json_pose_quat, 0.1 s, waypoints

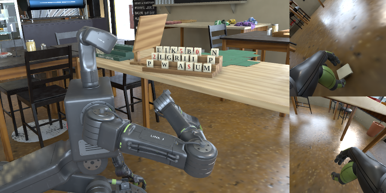R 402 -19 594, 6 33 -94, 99 -16 1, 30, tips 15 24 124, 23 69 125, 6 69 125, -10 40 66, -21 39 59. L 226 392 35, 0 0 -100, -83 -55 0, 52, tips 15 -13 124, 24 -80 125, 7 -80 125, -10 -40 66, -21 -39 59. Base. Camera 56 -1023 1127, 16 94 -32, 98 -18 -4
{"right": {"position": [0.402, -0.019, 0.594], "rotation": [0.106, -0.751, -0.638, -0.131], "gripper": 0.030, "thumb": [0.015, 0.024, 0.124], "index": [0.023, 0.069, 0.125], "middle": [0.006, 0.069, 0.125], "ring": [-0.010, 0.040, 0.066], "little": [-0.021, 0.039, 0.059]}, "left": {"position": [0.226, 0.392, 0.035], "rotation": [0.000, 0.882, -0.472, 0.000], "gripper": 0.052, "thumb": [0.015, -0.013, 0.124], "index": [0.024, -0.080, 0.125], "middle": [0.007, -0.080, 0.125], "ring": [-0.010, -0.040, 0.066], "little": [-0.021, -0.039, 0.059]}, "base": [0.000, 0.000, 0.000]}

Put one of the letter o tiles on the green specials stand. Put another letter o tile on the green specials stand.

{"right": {"rotation": [0.109, -0.750, -0.639, -0.131], "gripper": 0.031, "middle": [0.006, 0.070, 0.126], "ring": [-0.010, 0.040, 0.065]}, "left": {"position": [0.226, 0.392, 0.027], "rotation": [-0.007, 0.882, -0.472, 0.004], "gripper": 0.053, "middle": [0.007, -0.081, 0.125], "little": [-0.022, -0.039, 0.059]}}
